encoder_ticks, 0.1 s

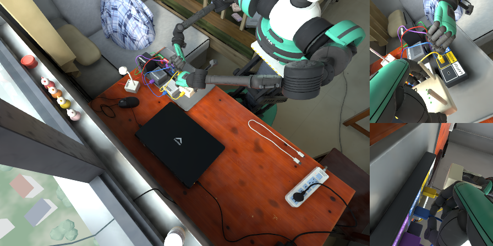R joints 3 55 -4 107 115 -44 -142, 522 -240 62, 87 26 -42, -28 96 2, 0, tips 16 38 105, 19 52 108, 7 45 63, -10 43 56, -22 42 51. L joints 122 15 -127 85 -30 34 143, 503 -73 110, -16 -5 -99, -28 96 0, 63, tips 15 -8 124, 21 -86 125, 4 -86 125, -12 -85 122, -27 -85 110. Torso joints 209. Base. Camera 771 404 878, -18 -37 -91, -87 49 -3
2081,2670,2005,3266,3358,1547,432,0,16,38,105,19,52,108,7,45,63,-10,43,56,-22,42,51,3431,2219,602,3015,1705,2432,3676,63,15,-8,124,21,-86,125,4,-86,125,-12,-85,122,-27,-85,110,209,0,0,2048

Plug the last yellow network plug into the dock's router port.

2079,2665,2004,3260,3358,1543,424,0,18,38,105,19,54,107,7,44,68,-10,42,59,-21,40,55,3430,2217,603,3010,1706,2435,3676,48,19,-68,101,20,-50,117,5,-68,122,-12,-76,121,-26,-84,110,208,0,0,2048
